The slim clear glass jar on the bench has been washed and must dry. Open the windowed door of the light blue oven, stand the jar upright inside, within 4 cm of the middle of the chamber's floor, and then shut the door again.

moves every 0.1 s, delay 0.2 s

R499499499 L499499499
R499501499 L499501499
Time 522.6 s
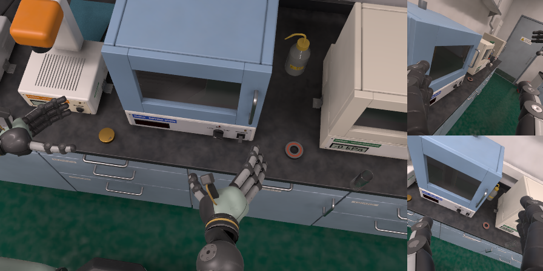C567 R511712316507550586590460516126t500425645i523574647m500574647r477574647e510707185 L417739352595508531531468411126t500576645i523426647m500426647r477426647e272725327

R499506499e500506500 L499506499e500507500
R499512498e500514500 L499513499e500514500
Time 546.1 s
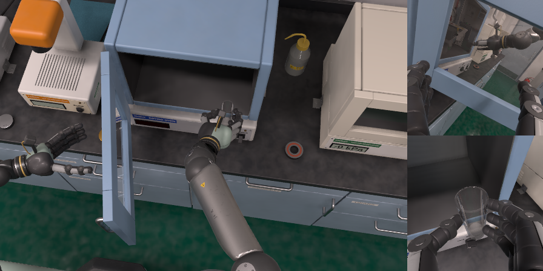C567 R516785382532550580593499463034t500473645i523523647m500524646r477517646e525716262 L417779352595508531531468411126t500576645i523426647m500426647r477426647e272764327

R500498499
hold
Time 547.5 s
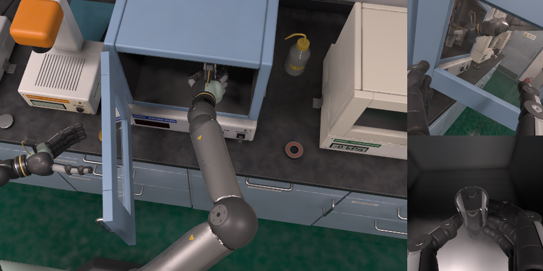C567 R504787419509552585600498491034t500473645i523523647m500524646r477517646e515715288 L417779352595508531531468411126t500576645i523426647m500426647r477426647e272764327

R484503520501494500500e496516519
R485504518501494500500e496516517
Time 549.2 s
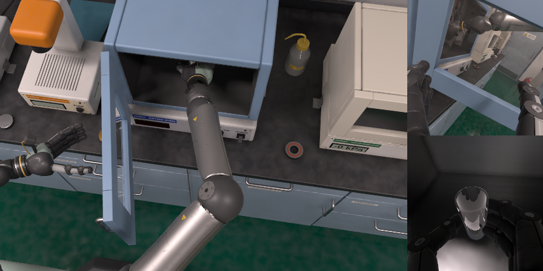C567 R494791435496551586600499506034t500473645i523523647m500524646r477517646e509724303 L417779352595508531531468411126t500576645i523426647m500426647r477426647e272764327

R500499499
hold
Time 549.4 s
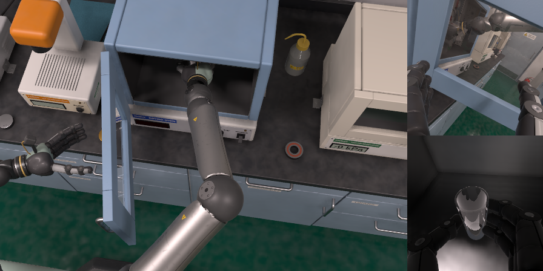C567 R494791435496551586600499506034t500473645i523523647m500524646r477517646e509724303 L416779352595508531531468411126t500576645i523426647m500426647r477426647e272764327

R500499499
hold
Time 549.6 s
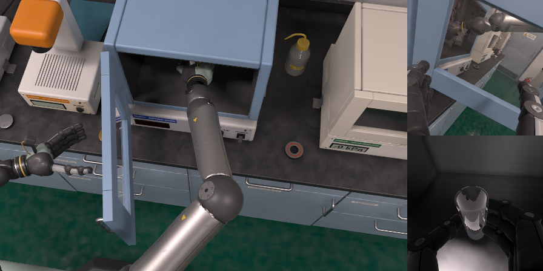C567 R494791435496551586600499506034t500473645i523523647m500524646r477517646e509724303 L416779352595508531531468411126t500576645i523426647m500426647r477426647e272764327

hold
hold
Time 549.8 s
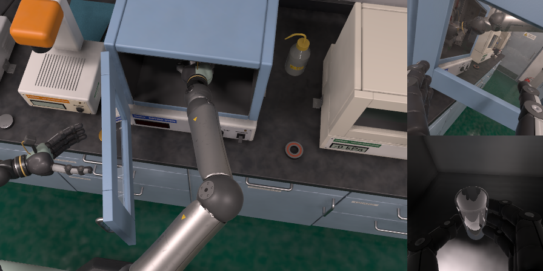C567 R494791435496551586600499506034t500473645i523523647m500524646r477517646e509724303 L416779352595508531531468411126t500576645i523426647m500426647r477426647e272764327

Rt500507498i500496499m500496499r500496499
Rt500502500i500499500m500499500r500499500
Rt500499500i500501500m500501500r500501500
hold
Rt500499500i500501500m500501500r500501500
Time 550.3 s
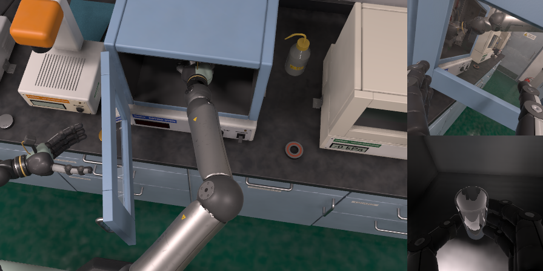C567 R494791435496551586600499506035t500472645i523524647m500525646r477518647e509724303 L416779352595508531531468411126t500576645i523426647m500426647r477426647e272764327

Rt500499500i500501500m500501500r500501500
Rt500497500i500503500m500504500r500503500
Rt500492500i500507500m500507500r500509500
Rt500490500i500510500m500510500r500516500
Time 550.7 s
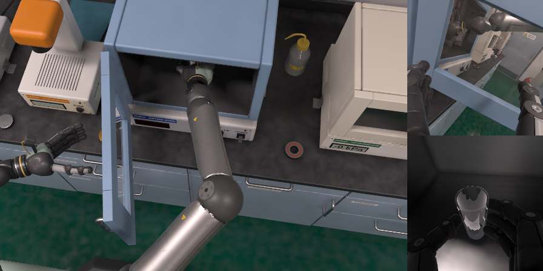C567 R494791435496551586600499506037t500471645i523525647m500526646r477519647e509724303 L416779352595508531531468411126t500576645i523426647m500426647r477426647e272764327

Rt500489500i500511500m500511500r500517500
Rt500493500m500507500
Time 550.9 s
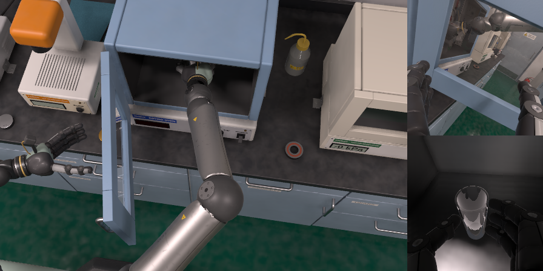C567 R494791435496551586600499506045t500467645i523529647m500530647r477524647e509724303 L416779352595508531531468411126t500576645i523426647m500426647r477426647e272764327

Rm500504500
Rt500499500
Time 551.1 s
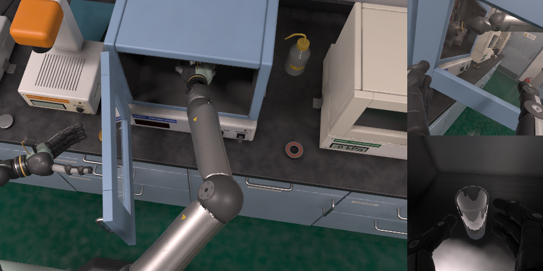C567 R494791435496551586600499506057t500461645i523536647m500536647r477534647e509724303 L416779352595508531531468411126t500576645i523426647m500426647r477426647e272764327

hold
Ri500501500r500501500
hold
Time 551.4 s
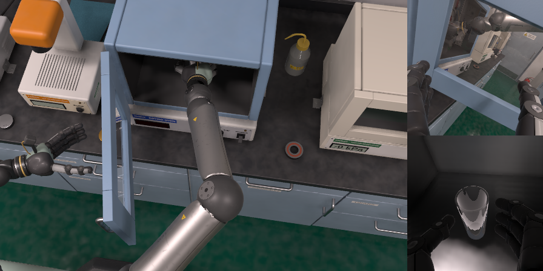C567 R494791435496551586600499506061t500460645i523539647m500538646r477539647e509724303 L416779352595508531531468411126t500576645i523426647m500426647r477426647e272764327

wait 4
R500500498
hold
hold
L500499499
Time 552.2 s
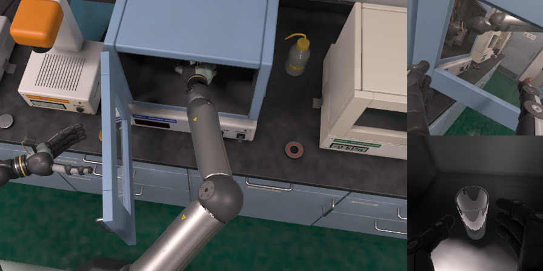C567 R494791434496551586600499506061t500460645i523539647m500538646r477539647e509724303 L416779352595508531531468411126t500576645i523426647m500426647r477426647e272764327

R500498493 L502496499501502502500
R500497485 L504491499502504504500
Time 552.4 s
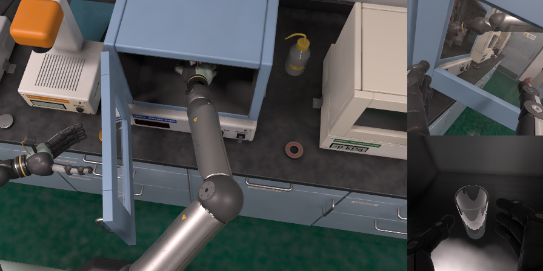C567 R494792434496551586600499506061t500460645i523539647m500538646r477539647e509724303 L417779352595508531531468411126t500576645i523426647m500426647r477426647e272764327

R502495475 L507484499503507507500
R504495466499500500500 L510478499504510511500
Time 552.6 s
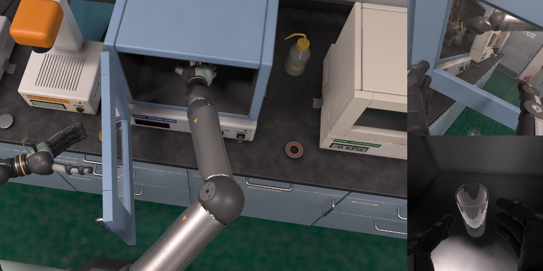C567 R494792433496551586600499506061t500460645i523539647m500538646r477539647e509723302 L417778352595509529530469410126t500576645i523426647m500426647r477426647e272764327

R510497460496501500500 L512473497504511513500
R516501458494502500500e517495470 L512468493505511514500
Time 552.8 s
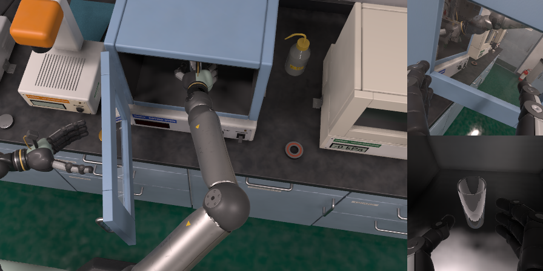C567 R495791427496551586600499506061t500460645i523539647m500538646r477539647e512722298 L419775352596514523526473407126t500576645i523426647m500426647r477426647e273759328

R522507458492503500500e516499471 L510465488505510514500
R526510457490504500500e513499472 L509462484505509514500
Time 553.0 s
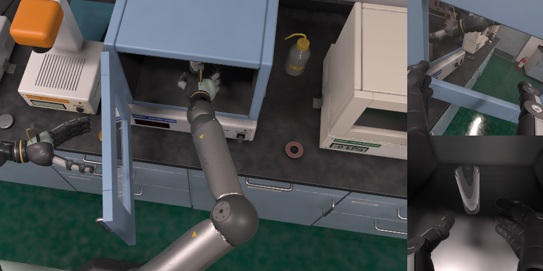C567 R497790418497554584600499505061t500460645i523539647m500538646r477539647e516719291 L422769351596524515521479404126t500576645i523426647m500426647r477426647e276752330

R528511457490505501500e512500472 L508461481504507513500
R529510457490505501500e512502472 L508463480504505511500
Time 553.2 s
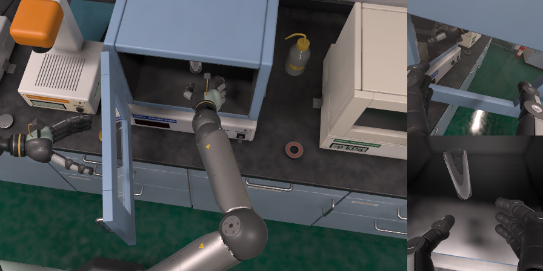C567 R503793408499559581600499502061t500460645i523539647m500538646r477539647e520719284 L424761349594533510515485402126t500576645i523426647m500426647r477426647e279743332

R530510458491505501500 L510468482503504510500
R531510460492506501500 L512473486502503509500
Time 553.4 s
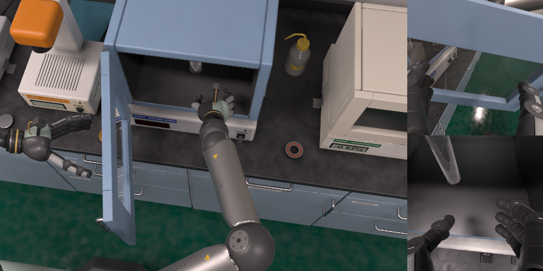C567 R509795399501565576600500498061t500460645i523539647m500538646r477539647e523719276 L425753345591542506512489401126t500576645i523426647m500426647r477426647e283733332

R535510465493507500500 L517480491501501510500e530466500
R538508471494506500500 L523487496500499511500e537466501
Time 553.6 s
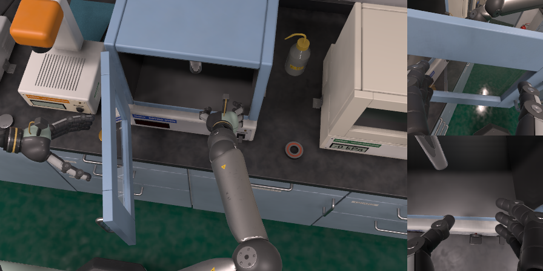C567 R516798390503569572600501495061t500460645i523539647m500538646r477539647e526721269 L428747341587548505510492401126t500576645i523426647m500426647r477426647e288725332

R544505478496506500500 L529492500498496510500e545468501
R548504485497506500500 L533495503498494509500
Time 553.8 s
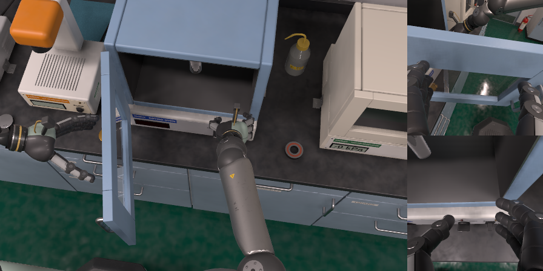C567 R524800383507573568599501490061t500460645i523539647m500538646r477539647e528723263 L432743340583555505510493401126t500576645i523426647m500426647r477426647e294718331

R550502489499506499500 L537496505499493508500
R551502489499506499500 L538498507499491507500i500502501
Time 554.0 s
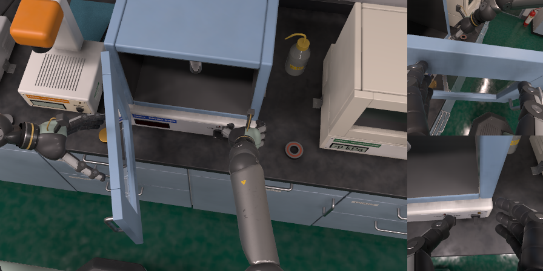C567 R531801379508574566599501486061t500460645i523539647m500538646r477539647e530725259 L437742340580560506514492401126t500576645i523425646m500426647r477426647e303710331

R548501488500505499500e504510495 L536498508499489505500
R542500489500505499500e504510496 L533498510499489503500
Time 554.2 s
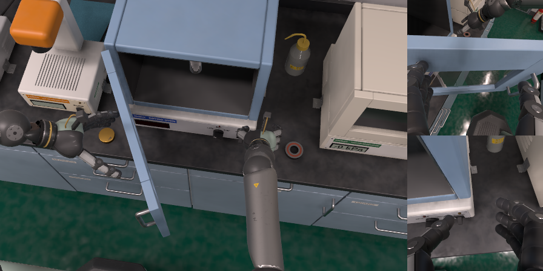C567 R546802376512575565598500481061t500460645i523539647m500538646r477539647e531727257 L447741342574566511521492403126t500576645i523425646m500426647r477426647e315704331

R531499491500504499500 L532498513500489501500
R519498494500503499500 L531499516501488501500
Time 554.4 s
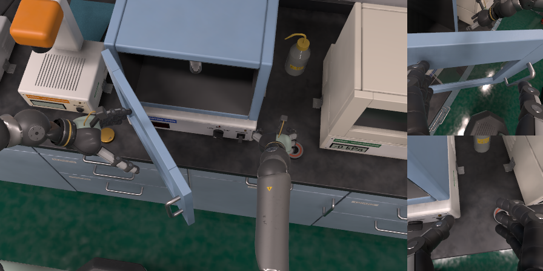C567 R556803374515575564597500477061t500460645i523539647m500538646r477539647e532729255 L456741344570569516530492405126t500576645i523426647m500426647r477426647e326700330

R508499496 L530498519501489500500i500499500
L530497520500490500500
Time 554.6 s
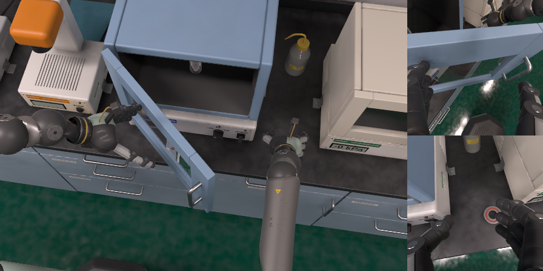C567 R563803372517575564597500475061t500460645i523539647m500538646r477539647e533731254 L463741347568570522538492408126t500576645i523427647m500426647r477426647e335698329

R499498499 L528497521500491499500
L524498522501492499500
